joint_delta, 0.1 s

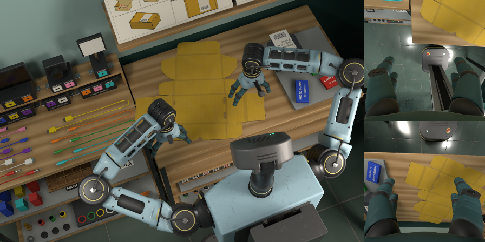R joints 129 42 -113 106 -62 87 147, 437 -157 1026, 0 0 -100, 0 100 0, 112, tips 19 -66 131, 19 66 131, -19 66 131, -19 -66 131. L joints 113 56 -91 123 -69 98 -22, 370 179 1017, 0 0 -100, 0 -100 0, 112, tips 19 66 131, 19 -66 131, -19 -66 131, -19 66 131. Torso joints 630. Base. Camera -340 291 2504, 46 -11 -88, -37 -93 -8

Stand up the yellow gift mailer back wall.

R499500500499500500499500t500501500i500499500m500499500r500501500 L499499500499500499500500t500499500i500501500m500501500r500499500
